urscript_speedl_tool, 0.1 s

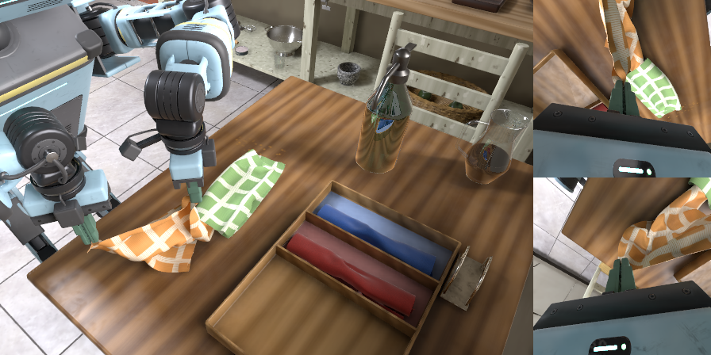R -303 542 404, 0 100 0, 95 0 31, 1. L -131 525 483, 0 100 0, -12 0 99, 2. Base. Camera 1446, 0 71 71, 100 0 0

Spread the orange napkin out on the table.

speedl(in_tool([-0.044, 0.020, -0.096, -0.01, 0.00, -0.57]), a=5) # right
rq_move(255) # right
speedl(in_tool([0.001, 0.046, -0.057, 0.01, 0.00, -0.49]), a=5) # left
rq_move(243) # left
set_base([0.000, 0.000, 0.00])
